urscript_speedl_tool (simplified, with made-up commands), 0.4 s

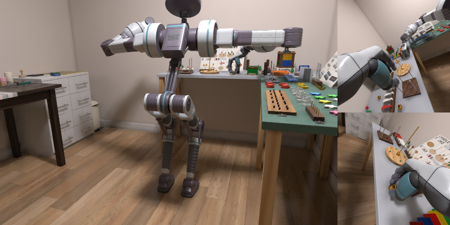R 545 200 2040, -3 100 4, -62 -5 78, 19, tips 22 39 153, 34 78 154, 9 78 154. L 17 -56 2229, 37 93 -6, -92 38 12, 32, tips 21 -32 153, 30 -84 155, 6 -84 154. Base. Camera 1032, -1 26 97, 100 2 0

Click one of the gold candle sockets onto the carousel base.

right: speedl(in_tool([0.000, 0.000, 0.000, 0.00, 0.00, 0.00]), a=5)
right: rq_move(241)
right: set_thumb([0.000, 0.011, 0.000])
right: set_index([0.000, -0.015, 0.000])
right: set_middle([0.000, -0.013, 0.000])
left: speedl(in_tool([0.000, 0.000, 0.000, 0.00, 0.00, 0.00]), a=5)
left: rq_move(188)
left: set_thumb([0.000, 0.000, 0.000])
left: set_index([0.000, 0.000, 0.000])
left: set_middle([0.000, 0.000, 0.000])
set_base([0.000, 0.000, 0.000])
